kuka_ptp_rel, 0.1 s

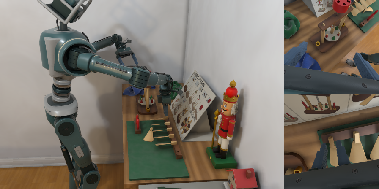R joints 76 47 -98 85 78 -68 61, 514 -280 78, 8 -1 -100, -34 -94 -1, 22. L joints 43 51 -36 111 88 -75 -28, 466 153 258, 21 -64 -74, -95 -32 0, 110. Torso joints 487. Base. Camera -176 -1421 773, 39 83 -40, 91 -42 1

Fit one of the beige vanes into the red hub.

R: PTP_REL {A1 0.23, A2 -0.64, A3 -1.43, A4 -0.75, A5 0.32, A6 1.22, A7 0.12}
L: PTP_REL {A1 -0.11, A2 0.01, A3 -0.01, A4 -0.07, A5 -0.02, A6 0.09, A7 -0.12}
